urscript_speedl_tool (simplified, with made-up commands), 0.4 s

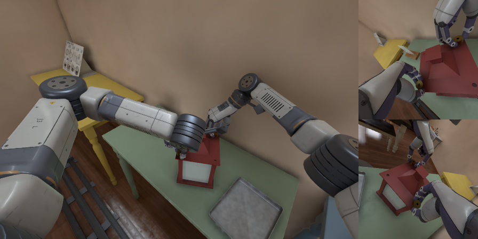R 152 437 461, 0 100 0, -99 0 -12, 18, tips 15 30 124, 24 62 125, 7 63 125, -10 42 56, -22 41 51. L 5 438 360, 0 100 0, 29 0 -96, 18, tips 14 -29 124, 24 -63 125, 6 -62 125, -10 -43 56, -22 -42 51. Base. Camera 1407, 0 62 78, 100 0 0

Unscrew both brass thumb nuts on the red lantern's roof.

right: speedl(in_tool([0.001, 0.000, 0.000, 0.00, 0.01, 1.50]), a=5)
right: rq_move(186)
right: set_thumb([0.000, -0.012, 0.003])
right: set_index([0.000, 0.011, 0.003])
right: set_middle([-0.002, 0.011, 0.001])
right: set_ring([0.000, 0.000, 0.000])
right: set_little([0.000, 0.000, 0.000])
left: speedl(in_tool([-0.001, 0.002, 0.001, -0.01, 0.01, 1.49]), a=5)
left: rq_move(182)
left: set_thumb([0.002, 0.012, 0.000])
left: set_index([0.001, -0.011, 0.000])
left: set_middle([0.000, -0.013, 0.000])
left: set_ring([0.000, 0.000, 0.000])
left: set_little([0.000, 0.000, 0.000])
set_base([0.000, 0.000, 0.000])
